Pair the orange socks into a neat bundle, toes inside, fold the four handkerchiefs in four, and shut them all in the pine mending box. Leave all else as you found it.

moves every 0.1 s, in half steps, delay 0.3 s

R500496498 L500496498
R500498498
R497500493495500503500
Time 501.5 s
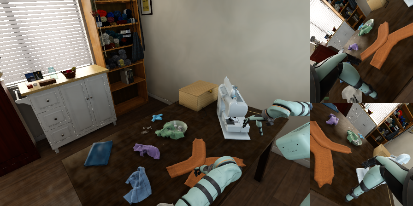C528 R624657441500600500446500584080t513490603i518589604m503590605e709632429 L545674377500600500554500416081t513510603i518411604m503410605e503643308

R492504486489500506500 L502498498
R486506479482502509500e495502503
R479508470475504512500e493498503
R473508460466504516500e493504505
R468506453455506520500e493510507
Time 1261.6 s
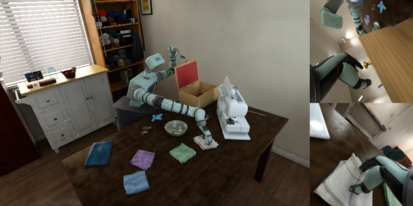C528 R576710484500600500533500406051t512507605i518571606m503571605e496645520 L565611686582536457542511590022t513485604i513437605m505463562e538662750

R498502500
R498502502
R498504502
hold
hold
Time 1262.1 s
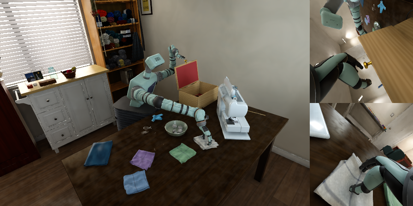C528 R576710484500600500533500406051t512507605i518571606m503571605e496645521 L565611686582536457542511590022t513485604i513437605m505463562e538662750

Rm500500501
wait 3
Rt500505500i500496500m500495500
R496502501
Rt500505500i500495500
Rt500504500i500495500m500495501
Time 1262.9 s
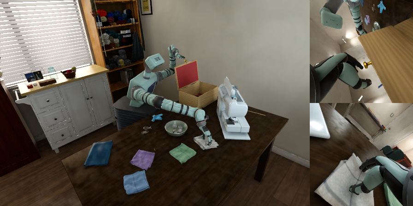C528 R576711484500600499533499406052t512507604i518571606m503572605e496646521 L564611686582536457542511590022t513485604i513437605m505463562e538662750

Rt500504500i500495500
R498504500t500504500i500495500m500495500
Rt500504500i500494500m500495500
R496504501t500504500i500494500m500495500
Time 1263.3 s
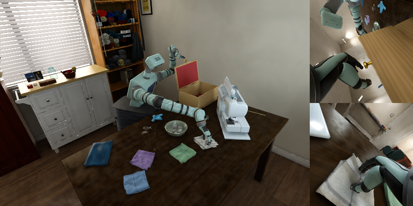C528 R576711484500600499533499406042t513512605i518566606m503567605e496645521 L564611686582536457542511590022t513485604i513437605m505463562e538662750

Rt500504500i500494500m500496501
Rt500505500i500494500m500496501
Rt500505500i500493500m500496501
Rt500505500i500493500m500495500
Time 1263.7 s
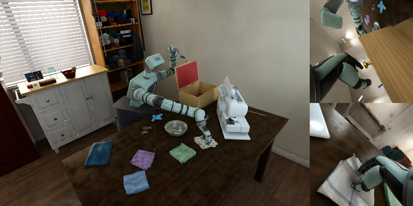C528 R576711484501600499533499406033t513516605i518560606m504563605e496646521 L564611686582536457542511590022t513485604i513437605m505463562e538662750

Rt500505500i500493500m500495500
Rt500506500i500492499m500495500
Rt500506500i500492499m500495500
Rt500506499i500492499m500495500
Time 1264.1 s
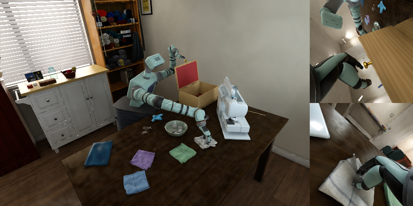C528 R576711484501600499533499406023t513520605i518553606m504558605e496646521 L564611686582536457542511590022t513485604i513437605m505463562e538662750

Rt500507499i500494499m500496500
Rt500507499i500494499m500495500
Ri500494498
Rt500501499i500494498m500496500
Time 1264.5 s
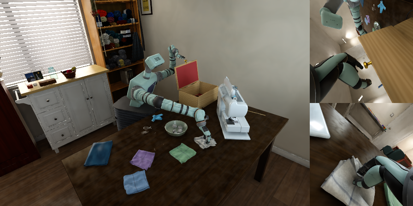C528 R576711484500600500533499406012t513524605i518546606m504553605e496646521 L564611686582536457542511590022t513485604i513437605m505463562e538662750

Rm500496500
Rt500501500m500496500
R498504502t500501500m500496500
Rm500496500
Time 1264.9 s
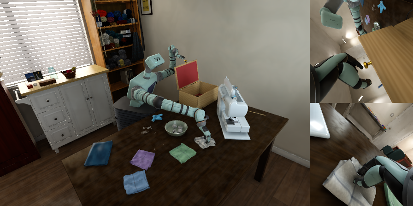C528 R576711484500600500533500406006t513526605i518541605m504548605e496646521 L564611686582536457542511590022t513485604i513437605m505463562e538662750

Rm500496500
Rm500495500
Rt500506499i499500500m500500499
Rt500513497i499496499m500498499
Rt501519495i499492497m500496498
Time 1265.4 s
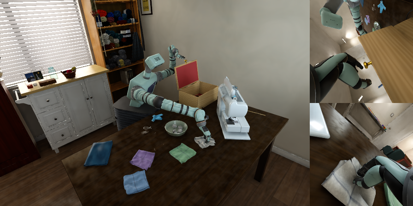C528 R576711484500600500533499406005t513524605i518540604m504544605e496646521 L564611686582536457542511590022t513485604i513437605m505463562e538662750

Rt501519494i499491496m500495498
Rt501519493i498490495m500494497
Rt501520493i498490495m500493497
Ri499489495
R496504499
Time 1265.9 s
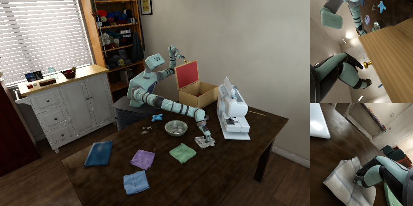C528 R576711484500600500533500406002t513527605i518540605m504544605e496646521 L564611686582536457542511590022t513485604i513437605m505463562e538662750

hold
hold
hold
hold
hold
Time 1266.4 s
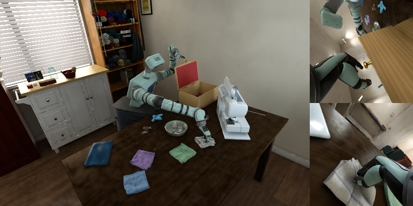C528 R576711484500600500533500406001t513527605i518540605m503542605e496646521 L564611686582536457542511590022t513485604i513437605m505463562e538662750

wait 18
R498492500
R498484500
R496478501
R496474501
R496472501
R498472502500500502500
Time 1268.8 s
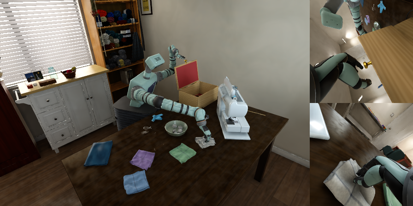C528 R576709484500600500533500406001t513527605i518540605m503542605e496645521 L565611686582537457542511590022t513485604i513437605m505463562e538662750

R498474500
R498476500
hold
R496494501
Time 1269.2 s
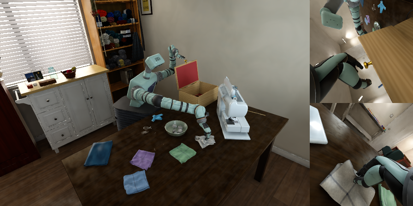C528 R576703484500600500533500406001t513527605i518540605m503541605e495642520 L564611686582536457542511590022t513485604i513437605m505463562e538662750

hold
hold
hold
R498488502
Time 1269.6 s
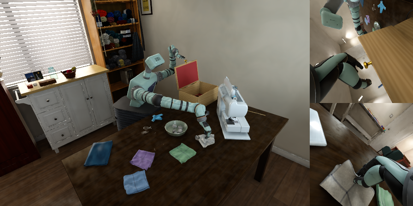C528 R576701484500600500533500406001t513527605i518540605m503541605e495641520 L565611686582536457542511590022t513485604i513437605m505463562e538662750

R496476501
R496470501
R495466503
R495464505
R495464505
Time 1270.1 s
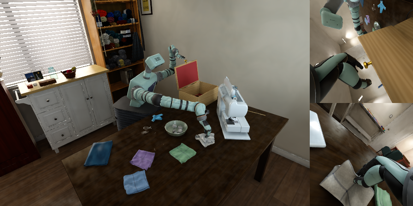C528 R575698484500600500533500406001t513527605i518540605m503541605e494640520 L565611686582536457542511590022t513485604i513437605m505463562e538662750

R495468503
R495476503
R496484501
hold
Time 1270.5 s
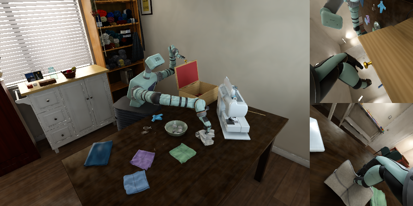C528 R575691485500600500533500406001t513527605i518540605m503541605e493637520 L565611686582536457542511590022t513485604i513437605m505463562e538662750

hold
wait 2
R498498502
hold
R498498502
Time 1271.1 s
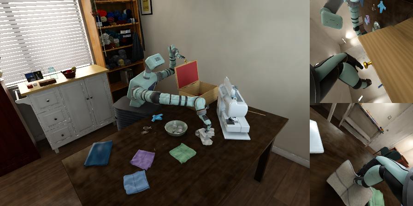C528 R575688485499600500533500406001t513527605i518540605m503541605e493635520 L565611686582536457542511590022t513485604i513437605m505463562e538662750

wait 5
Re502520498
Re501534494
Re501540494
Re503538496
R494488509500498500500e499526496
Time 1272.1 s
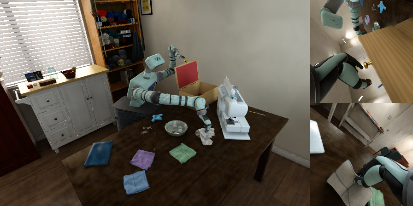C528 R575688486500600500533500406001t513527605i518540605m503541605e493637519 L565611686582536457543511590022t513485604i513437605m505463562e538662750

R487472524502496500500
R483458533502496500500
R482452539502496500500
R485452544502496500500
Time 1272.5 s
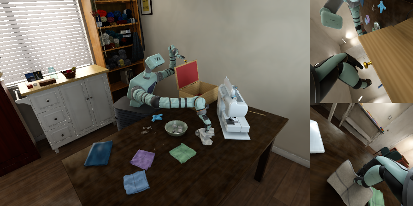C528 R575688486499600500534500406001t513527605i518540605m503541605e491643517 L565611686582537457543511590022t513485604i513437605m505463562e538662750

R485454544502496500500
R485456548502494500500
R484458552502494502500
R487460557502494502500
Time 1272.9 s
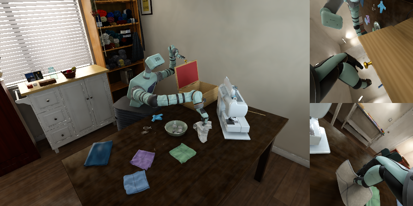C528 R572679495500600501537501407001t513527605i518540605m503541605e487639516 L564611686582536457543511590022t513485604i513437605m505463562e538662750

R488462561504494501500
R489464565504494501500
R493462570502494502500
R498462575502494502500
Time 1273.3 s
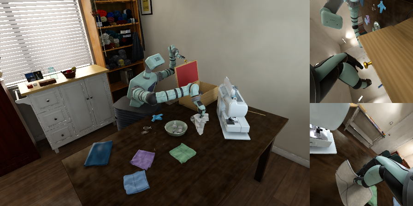C528 R569670506499600501541501409001t513527605i518540605m503541605e485634516 L565611686582536457542511590022t513485604i513437605m505463562e538662750

R499462577504492503500
R500464582504492503500
R502466586502492500500
R504468586502492500500
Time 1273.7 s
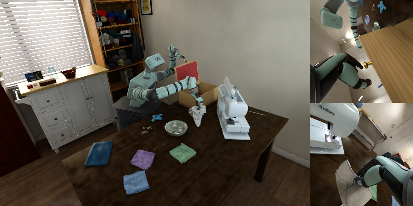C528 R568662522498600502545503411001t513527605i518540605m503541605e487628518 L565611686582536457542511590022t513485604i513437605m505463562e538662750

R505472589504494501500
R507476589504494501500
R507480589502492502500
R507484589502492502500
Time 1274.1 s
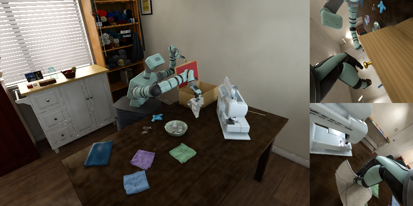C528 R570655540497600504551504414001t514527605i518540605m503541605e492622525 L565611686582536457542511590022t513485604i513437605m505463562e538662750

R507490591504492501500
R507496591504492501500
R509498591502494500500
R510498594502494500500
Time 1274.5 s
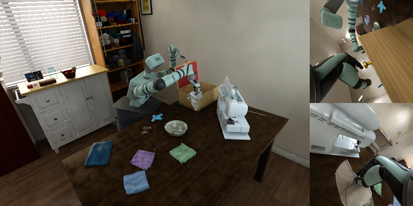C528 R572651561496600505555506417001t514527605i518540605m503541605e500616535 L565611686582537457542511590022t513485604i513437605m505463562e538662750

R512498596502494498500
R512498596500494498500e537506572
R513500590500494500500
R514500584502494500500
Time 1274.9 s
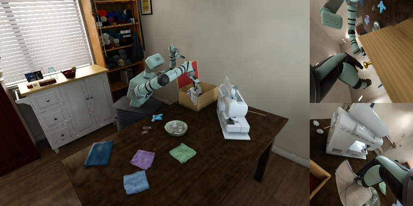C528 R575651582494600506559508420001t514527605i518540605m503541605e507613548 L565611686582537457542511590022t513485604i513437605m505463562e538662750

R516500576502494498500
R518504567502494498500
R519510559
R522528553
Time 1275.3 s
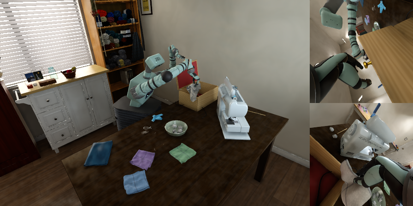C528 R579652602494600506562508422001t514528605i518540605m503541605e514613565 L565611686582537457542511590022t513485604i513437605m505463562e538662750

R523550547
R517564536e526564534 Le502506498
R508566522500498498500e526574511
R502566509e520562500
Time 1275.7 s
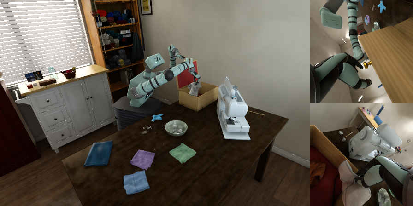C528 R584655617493600506564509424000t514528605i518540605m503541605e518617579 L565611686582537457542511590022t513485604i513437605m505463562e538662750

R495562503e513548494
R492558500
R494556499
R494556499
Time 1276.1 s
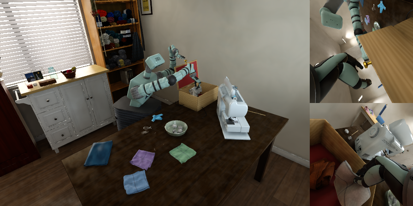C528 R588670622494600506565509424000t514528605i518540605m503541605e523630583 L565611686582537457542511590022t513485604i513437605m505463562e538662750

R493554497
R493540497
R493516497
hold
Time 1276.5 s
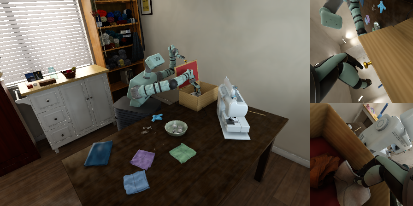C528 R587684623494600506565509424000t514528605i518540605m503541605e524638581 L565611686582536457542511590022t513485604i513437605m505463562e538662750

hold
R498496500
hold
hold
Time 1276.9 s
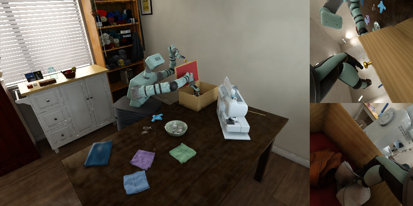C528 R586690622494600506565509424000t514528605i518540605m503541605e525640579 L565611686582536457542511590022t513485604i513437605m505463562e538662750

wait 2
R496494497
hold
R496496497
hold
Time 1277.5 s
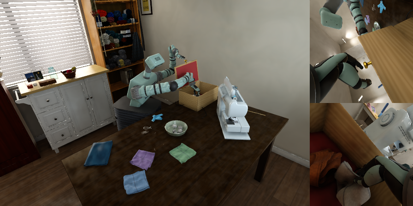C528 R586690622494600506565509424000t514528605i518540605m503541605e525641579 L565611686582536457542511590022t513485604i513437605m505463562e538662750

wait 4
R496504497
R495514495
R495518493
R495520493
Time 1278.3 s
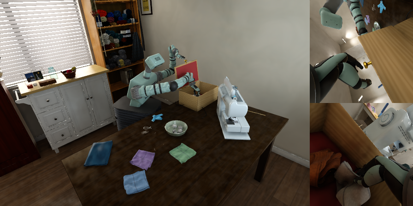C528 R586690622494600506565509424000t514528605i518540605m503541605e525640579 L565611686582536457542511590022t513485604i513437605m505463562e538662750

R495522493
R495522493
R498520491
R497516493
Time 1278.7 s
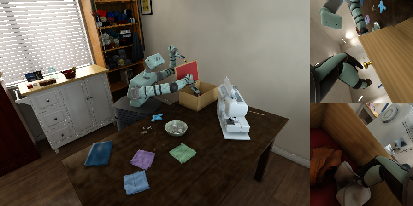C528 R586695621494600506565509424000t514528605i518540605m503541605e525643578 L565611686582536457542511590022t513485604i513437605m505463562e538662750

R497506495
R496500497
hold
hold
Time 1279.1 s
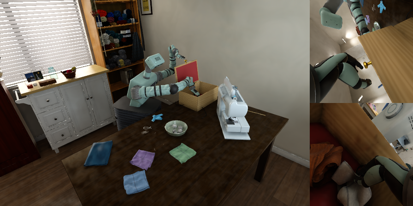C528 R586700620494600506565509424000t514528605i518540605m503541605e525646576 L565611686582537457542511590022t513485604i513437605m505463562e538662750

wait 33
R496482501502500500500
R493466505504500503500
R491460504505500505500
R491462504505500505500
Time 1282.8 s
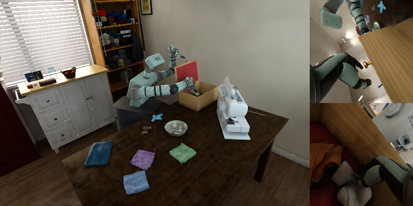C528 R585699620494600507565509424000t514528605i518540605m503541604e525646576 L565611686582536457542511590022t513485604i513437605m505463562e538662750

R490464508507500505500
R490468510509498508500
R488470512510498510500
R487472514512498511500
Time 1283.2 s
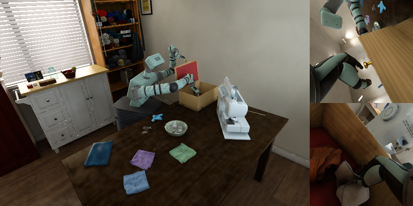C528 R584692621490599510565514425000t514528605i518540605m503541604e525642576 L565611686582536457542511590022t513485604i513437605m505463562e538662750

R487478514512496511500
R485484515512496511500
R485490515512496511500
R485496513510496510500
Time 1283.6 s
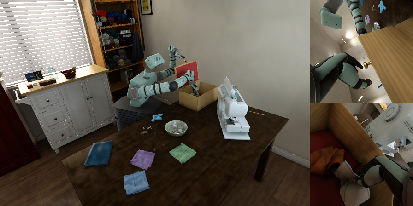C528 R582686624483597518564525428000t514528605i518540605m503541604e524639576 L565611686582536457542511590022t513485604i513437605m505463562e538662750

R485500513510498510500m501496498
R485502513511498508500
R486504511509496508500
R486506508507498507500
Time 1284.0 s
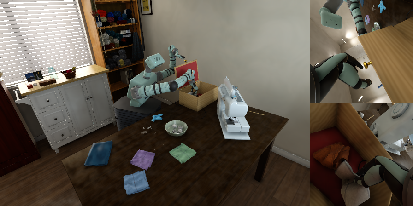C528 R579685628475593526564536432000t513528605i518540605m503541604e524639577 L565611686582536457542511590022t513485604i513437605m505463562e538662750

R491502504
R496498501502500500500
R496496499
hold
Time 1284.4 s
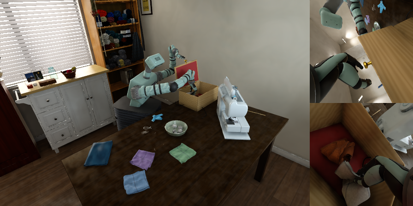C528 R576686631469590531563544435000t513528605i518540605m503541604e525641576 L565611686582536457542511590022t513485604i513437605m505463562e538662750

hold
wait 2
R498508498
R498518498498500498500
R498522498
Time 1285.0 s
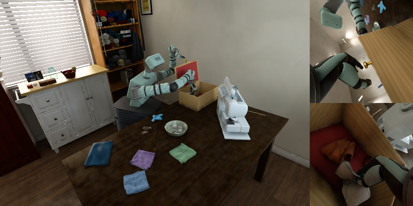C528 R576686631469590531563544436000t513528605i518540605m503541604e525641576 L565611686582536457542511590022t513485604i513437605m505463562e538662750

R499522496498500498500
R499520496496500497500
R501516494495500495500
R502514492495500493500
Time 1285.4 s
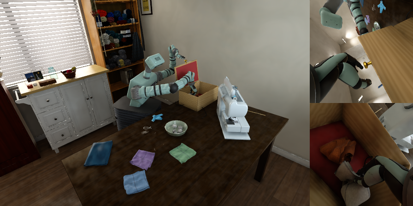C528 R577691631470590530563543435000t513528605i518540605m503541604e525643576 L565611686582536457542511590022t513485604i513437605m505463562e538662750

R502512492493500493500
R504510489491502492500
R505508487491502492500
R505508487491502492500
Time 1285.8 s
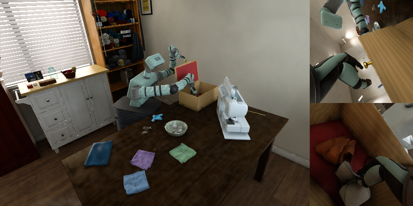C528 R578695629473593527565538434000t513528605i518540605m503541604e525645575 L565611686582536457542511590022t513485604i513437605m505463562e538662750

R507508485492502490500
R509508483492502490500
R507506483491502492500
R507506485491502492500
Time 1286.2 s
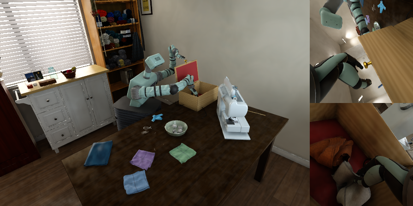C528 R580698627479596521566529431000t513528605i518540605m503541604e525646575 L565611686582536457542511590022t513485604i513437605m505463562e538662750

R509506485492502490500
R507506485492502490500
R507504483491502492500
R507504483491502492500
